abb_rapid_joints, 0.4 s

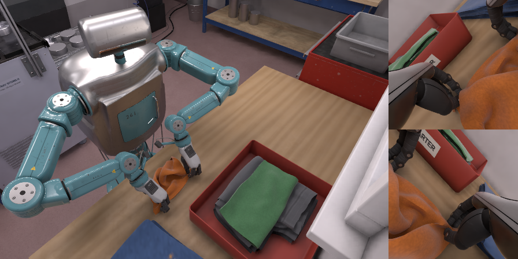R joints 89 57 -98 134 35 -74 82, 458 -187 14, -1 0 -100, 100 9 -1, 10, tips 17 38 120, 21 60 123, 4 67 124. L joints 98 14 -104 115 46 -85 104, 454 -11 18, -5 0 -100, -100 8 5, 0, tips 20 -41 123, 27 -57 125, 4 -54 124. Torso joints 211. Base. Camera 821 -411 867, -44 51 -74, 75 66 0
T_ROB_R: MoveAbsJ [88.9,56.6,-97.7,134.2,34.8,-74.0,82.1], vmax, fine, tool0;
T_ROB_R: g_MoveTo 10.1;
T_ROB_R: Set_thumb [16.6,38.1,120.3];
T_ROB_R: Set_index [20.5,59.8,123.0];
T_ROB_R: Set_middle [4.3,66.7,123.9];
T_ROB_L: MoveAbsJ [98.1,13.6,-103.8,115.3,45.5,-85.0,103.8], vmax, fine, tool0;
T_ROB_L: g_MoveTo 0.0;
T_ROB_L: Set_thumb [20.2,-41.3,122.9];
T_ROB_L: Set_index [26.6,-56.9,125.5];
T_ROB_L: Set_middle [3.6,-54.4,123.9];
Set_torso [210.5];
Set_base [0.0,0.0,0.0];

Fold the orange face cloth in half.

T_ROB_R: MoveAbsJ [88.6,56.7,-97.9,134.6,34.1,-74.1,82.4], vmax, fine, tool0;
T_ROB_R: g_MoveTo 0.0;
T_ROB_R: Set_thumb [16.6,44.7,119.5];
T_ROB_R: Set_index [20.7,53.9,122.2];
T_ROB_R: Set_middle [4.4,60.8,122.0];
T_ROB_L: MoveAbsJ [98.0,13.6,-103.8,115.3,45.5,-84.9,103.8], vmax, fine, tool0;
T_ROB_L: Set_thumb [19.1,-66.2,110.8];
T_ROB_L: Set_index [20.1,-38.1,116.9];
T_ROB_L: Set_middle [4.3,-47.5,120.6];
Set_base [-0.1,0.1,0.0];
